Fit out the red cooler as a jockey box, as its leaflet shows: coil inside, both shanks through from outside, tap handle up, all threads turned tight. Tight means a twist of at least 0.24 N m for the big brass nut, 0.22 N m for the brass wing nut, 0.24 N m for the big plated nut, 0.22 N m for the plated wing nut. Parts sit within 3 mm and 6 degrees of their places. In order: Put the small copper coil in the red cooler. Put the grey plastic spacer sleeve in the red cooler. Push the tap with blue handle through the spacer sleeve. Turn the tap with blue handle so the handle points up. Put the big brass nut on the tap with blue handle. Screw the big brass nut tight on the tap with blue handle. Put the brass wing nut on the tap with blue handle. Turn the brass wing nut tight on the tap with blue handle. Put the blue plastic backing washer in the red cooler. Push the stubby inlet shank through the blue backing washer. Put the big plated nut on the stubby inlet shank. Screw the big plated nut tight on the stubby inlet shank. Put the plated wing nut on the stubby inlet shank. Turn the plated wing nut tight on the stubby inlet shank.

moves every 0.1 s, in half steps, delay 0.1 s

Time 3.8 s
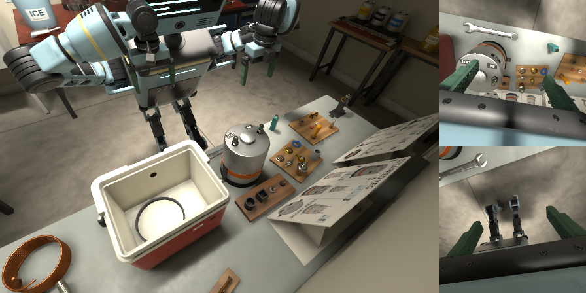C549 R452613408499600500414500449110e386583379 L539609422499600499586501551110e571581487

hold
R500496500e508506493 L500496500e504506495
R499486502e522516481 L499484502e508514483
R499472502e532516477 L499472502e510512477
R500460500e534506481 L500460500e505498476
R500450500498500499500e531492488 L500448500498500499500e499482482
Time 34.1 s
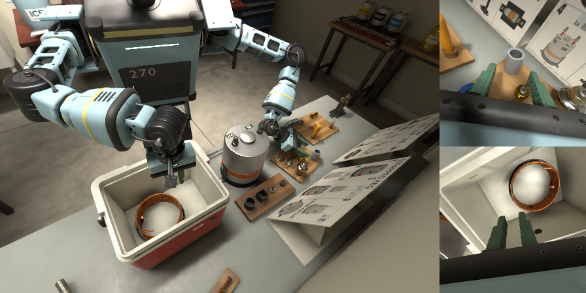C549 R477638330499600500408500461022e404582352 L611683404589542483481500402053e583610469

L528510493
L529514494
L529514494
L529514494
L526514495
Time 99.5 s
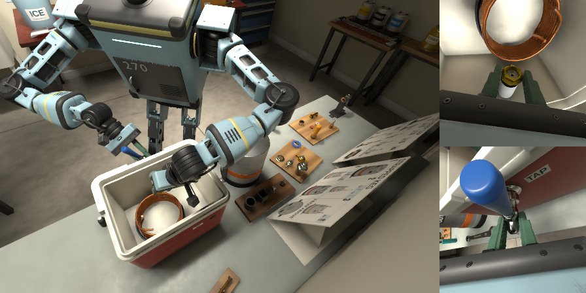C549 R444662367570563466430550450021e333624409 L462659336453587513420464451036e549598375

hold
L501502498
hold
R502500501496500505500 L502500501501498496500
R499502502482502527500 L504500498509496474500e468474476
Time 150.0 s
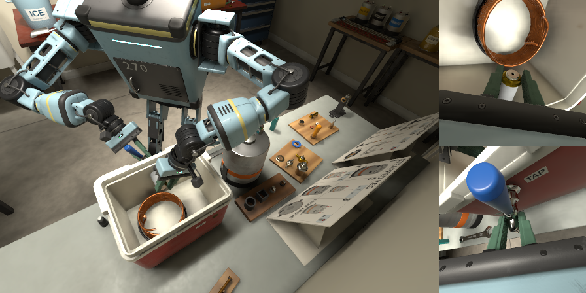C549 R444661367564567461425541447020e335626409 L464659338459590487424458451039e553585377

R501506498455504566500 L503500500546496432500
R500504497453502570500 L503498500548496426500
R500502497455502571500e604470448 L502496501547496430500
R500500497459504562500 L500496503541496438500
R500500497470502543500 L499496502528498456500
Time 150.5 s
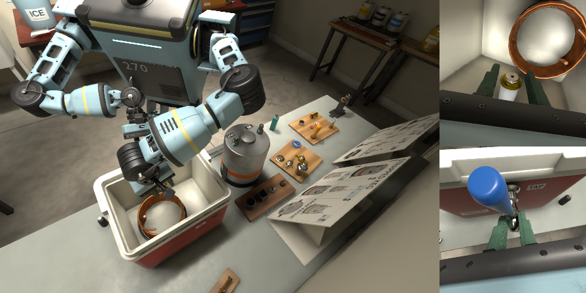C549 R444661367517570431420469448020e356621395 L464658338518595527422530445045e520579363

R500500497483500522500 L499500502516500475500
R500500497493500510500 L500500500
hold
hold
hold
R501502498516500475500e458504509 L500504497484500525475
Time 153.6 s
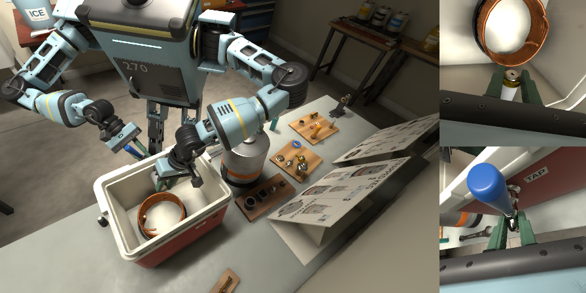C549 R444661367567565464428545448020e334626409 L463658338456588484425454452032e553584378

R503506500461504558500e566480449 L501500498540498440500
R501506498453504570500 L503500500548496429500
R500504497453502572500 L503498500549496427500
R500502497456502569500 L503498502546496432500
R500500497462502557500e590476463 L500496503538496443500e364516475
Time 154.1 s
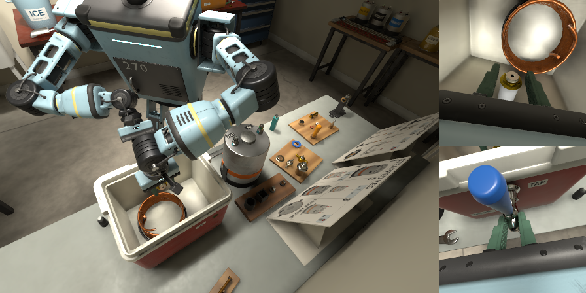C549 R444661367529573438417486446020e352622397 L464659338505598517418514444045e525578364

R500500497475502536500 L499498502525498464500
R500500497495500506500 L500500500506500492475
R501502498519498472500 L500504500481502526500
R503504500536498445500e412518534 L501504498463504552500
R502506501546498432500 L498506499454504568500
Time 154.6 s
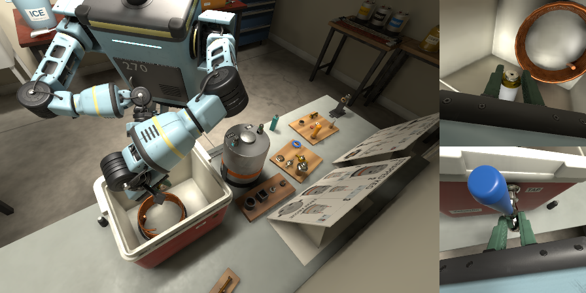C549 R444661367515569429422464449020e361620393 L464658338523593529424536446028e512579362

R503508502551498426500 L496506499452504574500
R503508502553498425500 L496506499451504576500e651526565
R504506501546498435500 L496504502459504564490
R504504501530500457500e463512530 L499502502474504541500
R504504501507502490500 L500504503496502509517
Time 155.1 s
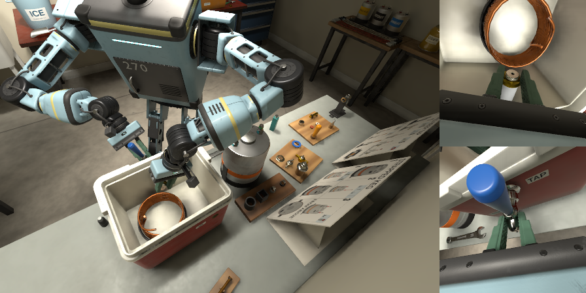C549 R444661367562568461425538446020e336626408 L463658338462592487423461450028e550582375

R504506501482504527500 L502504501520498473500
R503506500465504554500 L503506502539496444500
R501506498457504568500 L503500500546496432500
R501504498455502571500 L503500500549496427500e346478442
R500504497453502570500 L502498501548496429500
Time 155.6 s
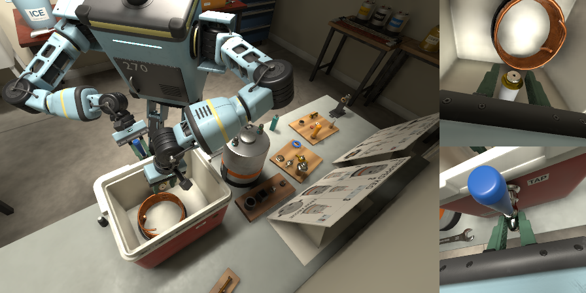C549 R444661367542573446417507444020e345624401 L464659338487599505417492445045e536579368

R500500497459502562500e598474459 L500496503542496437500
R500500497472502544500 L500498503528498456500
R500500497485502524500 L500498500515500476500
hold
hold
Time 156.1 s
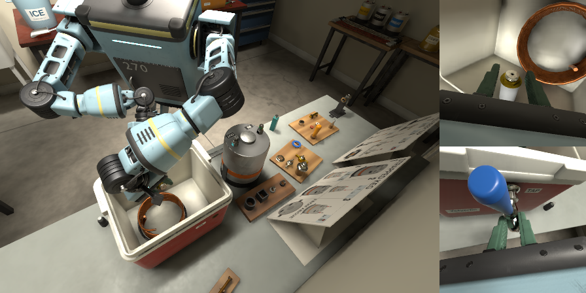C549 R444661367507565424426452452020e366619392 L464658339532588536428547449045e505581361

R498500499502500494500 L500502500498500503475
R500502500516500475500 L498504499483500522500
R501504498533498452500e422516527 L497504498467502548500e611468515
R503506500543498435500 L498504499457504565500
R504506501549498427500e394528555 L497504498453504572500
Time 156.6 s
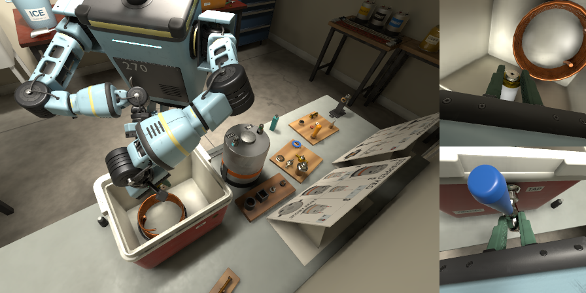C549 R444661367519571432421471447020e358620394 L464658338517595525421529445028e516578362

R503506502552498424500 L496504499451504576500
R505506504551498428500 L496502499453504572500
R504504501537500448500 L497502500469504552500
R504504501519502474500 L499502502488502523517
R504504501493502512500 L502504501511498486500e475484484
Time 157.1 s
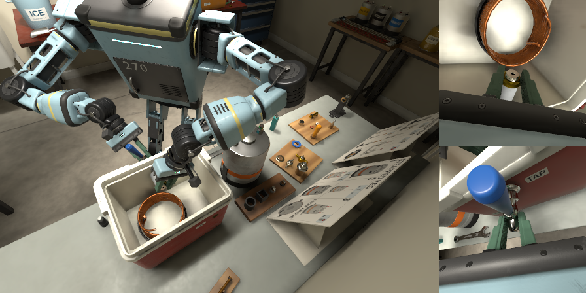C549 R444661367565566463426542447020e335626409 L463658338458589485424456452028e552583377

R504506501472504544500 L503502500531496456500
R503506500458504563500e572478444 L501500498542496437500
R501506498453502570500 L503500500548496429500
R500504497453502570500 L504498501548496429500
R500502497455504566500 L503496502546496432500
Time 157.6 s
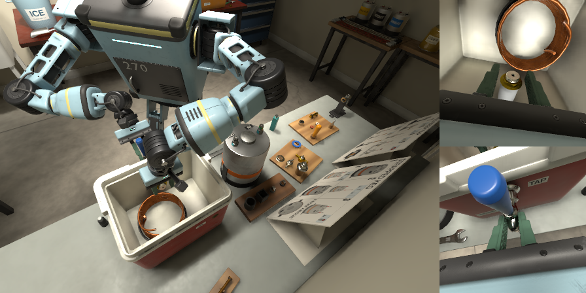C549 R444661367536573442417497445020e348623399 L464659338496599510417502444045e530577366

R500500497466502552500 L500496503534498448500e373518480
R500500497480500530500 L498498503520500470475
R498502499504500495500e493494500 L500500500498500503500
R501502498526498462500 L500504497475502536500
R503506500542496441500 L500504497458504559500
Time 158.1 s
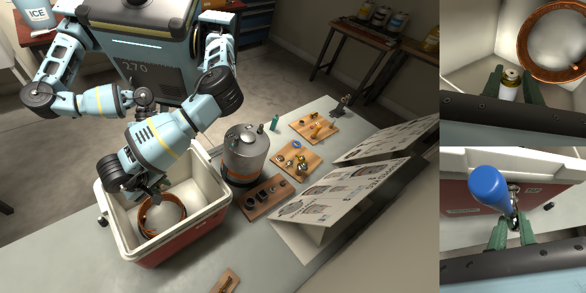C549 R444661367511566426424457451020e364619392 L464658339528590534426543448029e507580361

R503506502548498429500 L497506498453504570500
R503508502552498424500e402530561 L497504498451504576500
R505506504553498425500 L497504498451504576500
R503506502542498441500 L497502500463504560500
R504504501525500466500 L499502502479502534517e552520534
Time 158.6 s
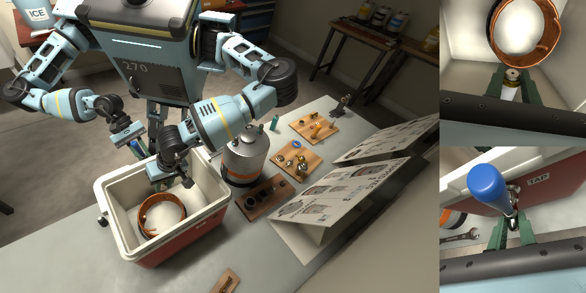C549 R444661367557570457422530445020e338625406 L463658338468595492420469448028e546580373

R506506502500502503500 L499504502504500495500
R504506501478504536500 L501502498526498462500
R503508500461504558500 L503500500542496441500
R500506500453502570500 L504500501547496430500
R500506500453502572500e600472440 L503498500548496429500
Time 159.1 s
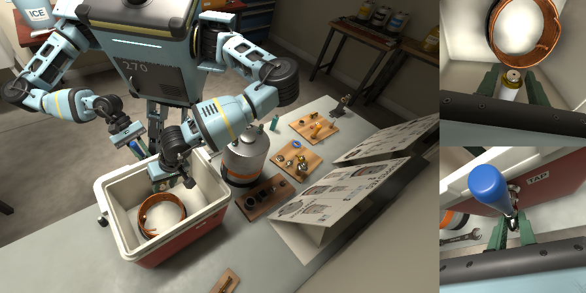C549 R444661367549572451418518445020e342625404 L463659338479598499418482445045e540578370

R500504500456504569500 L502496501547496430500
R498502499462504557500 L500496503538498443500
R498502499475502536500 L498498503525500464500e410520490
R498502499498500506500 L500500500503500492475
R500502500520498473500e453506512 L500502500481500526500
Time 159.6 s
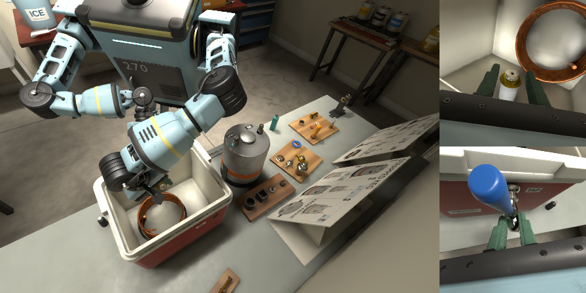C549 R444661367508565424425454452020e365620392 L464658339530589535427545449045e506580361

R502506501538496446500 L500502497465502554500
R503506500547498433500 L498504499454504568500e651482535
R504506501551498426500 L496504499451504576500
R503506502552496424500e408526563 L493500500450506577500
R503504502546498435500 L496498502459504564500
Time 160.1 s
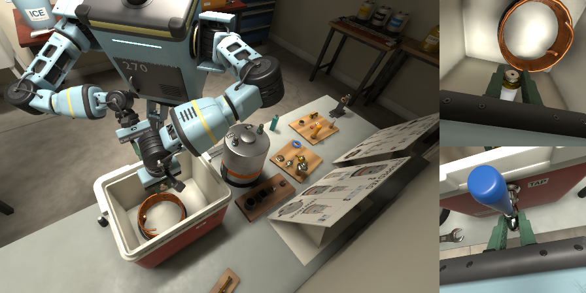C549 R444661367544574448418509443020e344624402 L463659338486599503417490445028e536577368

R503504502531500458500 L498498503474504541500
R504504501507504490500 L498498503496502509517
R503506502482506527500 L500500503519500474500
R502506501466504552500 L503500502537496448500e401460446
R500508500455502566500 L503502500546496432500
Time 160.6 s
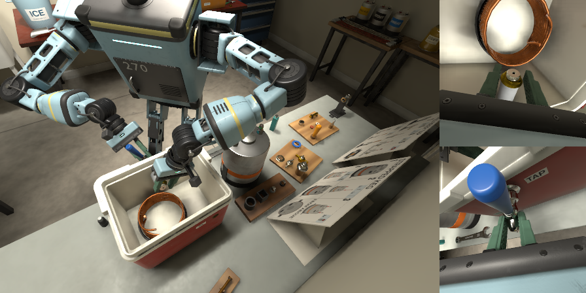C549 R444661367560569459423535447020e337626407 L463659338464593489422464449045e548581374

R498506499453504570500e597472440 L503500500549496427500
R498506499456504569500 L502498501547496430500
R498504499461504563500 L502496501541496438500
R498502499472502544500 L499498502530498457500
R497502498485502524500 L499498502515500476500
